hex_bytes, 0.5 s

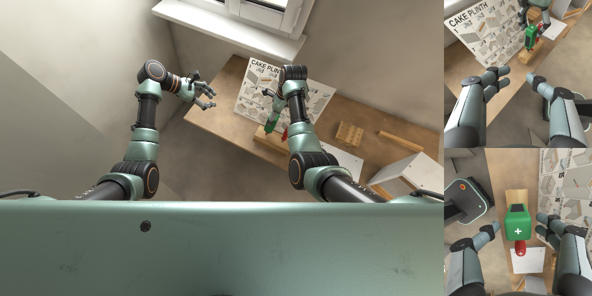R 225 676 466, -1 100 2, 50 -1 86, 59, tips 0 -39 145, 12 37 147, -12 37 147. L -40 570 474, 75 65 14, 16 4 -99, 26, tips 0 22 146, 12 -21 146, -12 -21 147. Base. Camera 893, 0 91 42, 100 0 0

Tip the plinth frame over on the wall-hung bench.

7CB8262FC6948D67FA86C800800800800800800800800800800800800800800800CB4800800800800800800800800800800800800
